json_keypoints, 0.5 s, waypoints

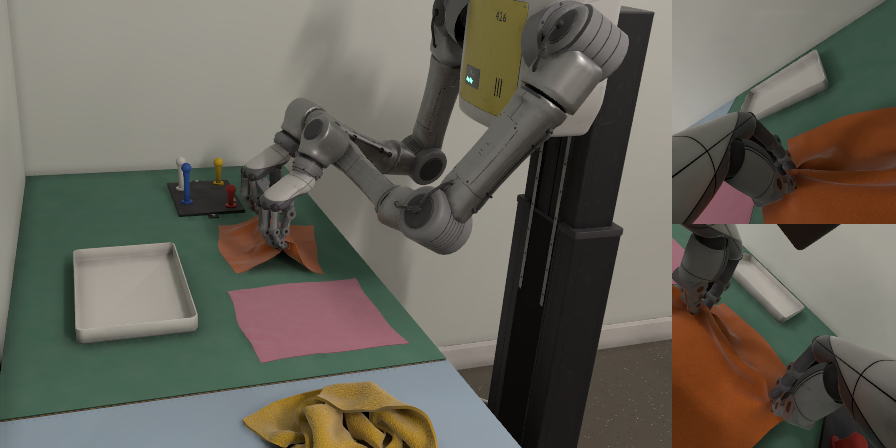R 508 -271 851, 3 -2 -100, 98 22 2, 0, tips 17 40 134, 25 53 135, 7 53 135, -11 51 131. L 518 -88 852, 0 5 -100, -91 -41 -2, 1, tips 17 -39 134, 24 -57 135, 7 -55 136, -11 -52 132. Base. Camera 880 1317 1477, -31 -88 -37, -95 31 5
{"right": {"points": [504.7, -268.9, 971.1, 498.6, -273.6, 850.9, 518.1, -269.3, 851.4], "thumb": [16.8, 40.1, 133.9], "index": [24.6, 53.4, 135.3], "middle": [6.5, 52.9, 135.5], "ring": [-10.9, 51.2, 131.2]}, "left": {"points": [517.4, -93.3, 972.3, 508.5, -92.0, 852.2, 527.5, -83.5, 852.7], "thumb": [16.7, -39.1, 133.8], "index": [24.2, -57.2, 134.9], "middle": [6.5, -55.0, 136.0], "ring": [-11.1, -51.8, 131.7]}, "base": [0.0, 0.0, 0.000]}

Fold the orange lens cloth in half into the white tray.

{"right": {"points": [504.8, -268.5, 981.6, 498.5, -273.2, 861.4, 518.0, -268.9, 861.9], "thumb": [16.9, 46.1, 131.9], "index": [23.6, 48.7, 133.4], "middle": [6.4, 50.9, 134.5], "ring": [-10.9, 51.7, 131.2]}, "left": {"points": [517.8, -93.1, 982.1, 508.8, -91.6, 862.1, 527.0, -83.4, 862.5], "thumb": [16.8, -44.8, 132.2], "index": [24.1, -55.0, 134.2], "middle": [6.3, -51.4, 134.0], "ring": [-11.1, -52.1, 131.6]}}
